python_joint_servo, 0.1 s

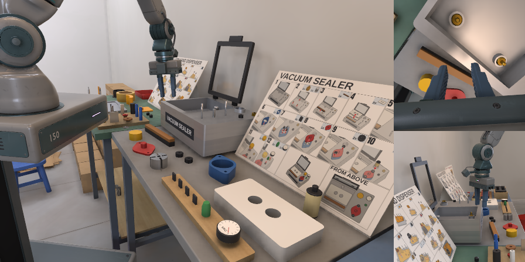R joints -42 29 15 117 -22 34 -9, 343 353 156, 10 -2 -100, 99 -14 10, 34. Torso joints 499. Camera 560 -583 337, -10 94 -32, 99 12 3
arm.servo_j([-0.725, 0.507, 0.258, 2.048, -0.390, 0.592, -0.160])
arm.gripper.move(0.034)
torso.move(0.499)

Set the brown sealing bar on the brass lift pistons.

arm.servo_j([-0.677, 0.471, 0.293, 2.148, -0.490, 0.502, -0.343])
